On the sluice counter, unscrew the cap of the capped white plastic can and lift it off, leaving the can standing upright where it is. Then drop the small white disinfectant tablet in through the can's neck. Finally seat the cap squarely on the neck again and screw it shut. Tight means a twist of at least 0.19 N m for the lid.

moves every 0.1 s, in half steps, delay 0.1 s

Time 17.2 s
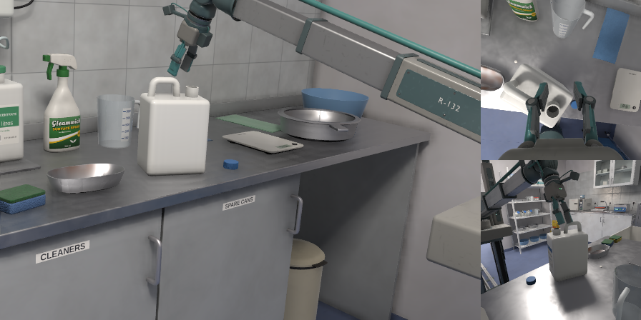C516 R460561674470591530554490583042e500515646

R369538423494522506496
R379566424494522506500
R391586428494520506496
R407606434496520505500
R423622440496518505495
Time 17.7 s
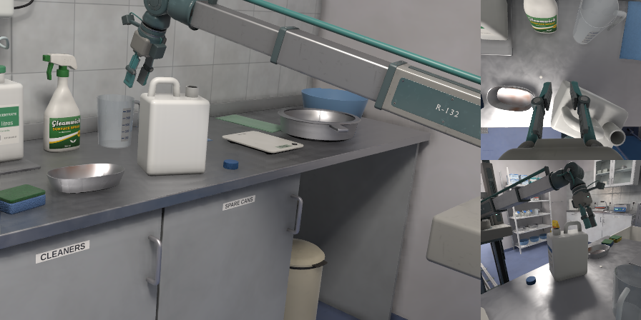C516 R439573661472591531565495575033e477526632

R437634448496518505500
R452640455496516505500
R464640464497514502500
R476634470497512502500
R485616477497510502500
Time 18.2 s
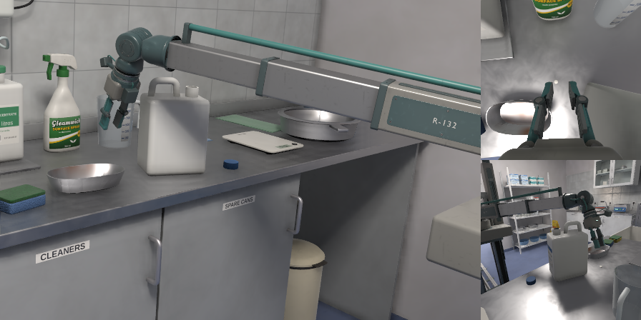C516 R429601651473591532574498568028e467551624

R492596484
R498572489499504503500
R500552493
R499530496
hold
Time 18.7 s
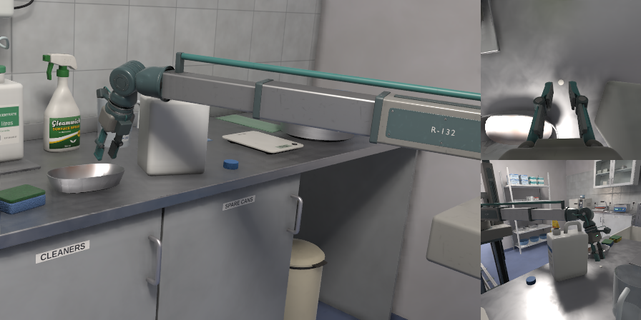C516 R428616649473591532576500565028e466565621

hold
hold
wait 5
R493512512
R487526520
R487534520
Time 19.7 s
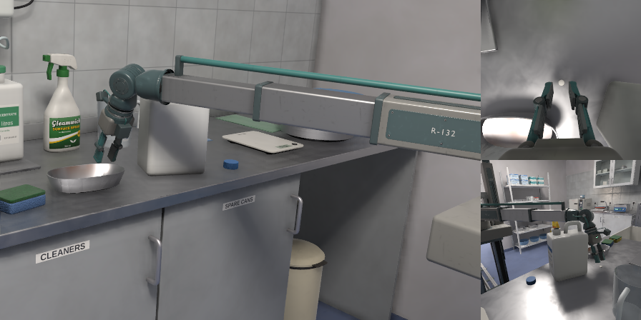C516 R427618650473591532576500565028e465567622

R490534514
R496524505
hold
R500508500
hold
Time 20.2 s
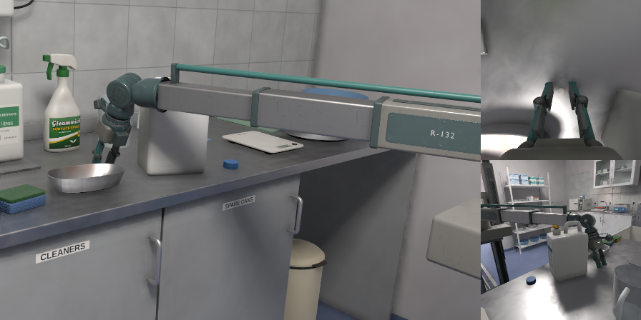C516 R425623652473591532576500565028e464571624

R500502500500502500482
hold
hold
hold
hold
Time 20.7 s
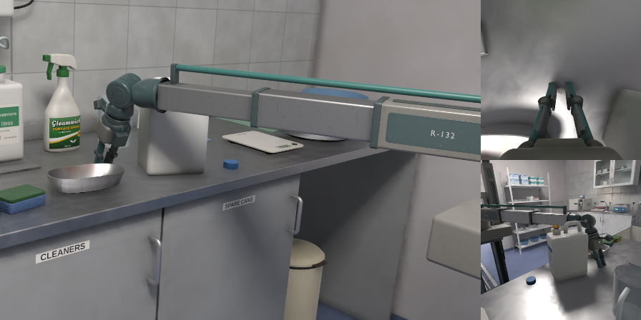C516 R425623652473591532576500564013e464571624

hold
hold
R500502500500500500497
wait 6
R500480500
R501454502499498498500
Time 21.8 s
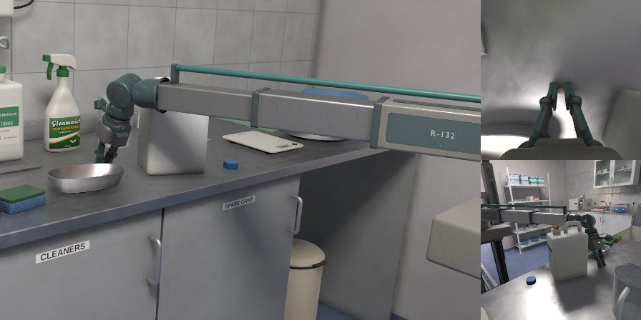C516 R426623652473591532576500564012e464571624

R502416503499496498500
R506386506500494500500
R510362508500492500500
R515350509498490501500
R526344511497488499500
